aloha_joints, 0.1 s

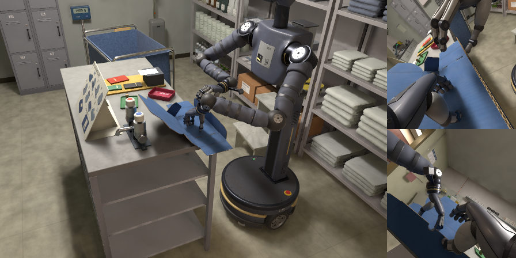R joints 48 34 -97 126 -45 -77 92, 459 0 942, 73 25 -64, 60 20 77, 55, tips 15 16 124, 21 86 125, 4 85 125, -13 86 121, -28 88 109. L joints 44 26 -44 86 71 -76 -43, 543 75 867, 1 -1 -100, -17 99 -1, 56, tips 15 -13 124, 20 -84 125, 4 -85 125, -13 -86 122, -28 -88 109. Torso joints 708. Base. Camera 1153 1306 1748, -36 -75 -55, -91 42 2
[0.762, 0.450, -0.760, 1.507, 1.247, -1.323, -0.746, 0.58, 0.015, -0.013, 0.124, 0.020, -0.084, 0.125, 0.004, -0.085, 0.125, -0.013, -0.086, 0.122, -0.028, -0.088, 0.109, 0.831, 0.588, -1.700, 2.203, -0.780, -1.352, 1.608, 0.57, 0.015, 0.016, 0.124, 0.021, 0.086, 0.125, 0.004, 0.085, 0.125, -0.013, 0.086, 0.121, -0.028, 0.088, 0.109, 0.708, 0.000, 0.000, 0.000]

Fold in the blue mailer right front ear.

[0.750, 0.450, -0.764, 1.492, 1.244, -1.314, -0.760, 0.63, 0.015, -0.009, 0.124, 0.021, -0.084, 0.126, 0.004, -0.085, 0.125, -0.013, -0.086, 0.122, -0.027, -0.088, 0.109, 0.818, 0.676, -1.688, 2.278, -0.703, -1.392, 1.590, 0.63, 0.014, 0.010, 0.124, 0.021, 0.086, 0.125, 0.004, 0.086, 0.125, -0.012, 0.086, 0.121, -0.028, 0.088, 0.109, 0.707, 0.000, 0.000, 0.000]
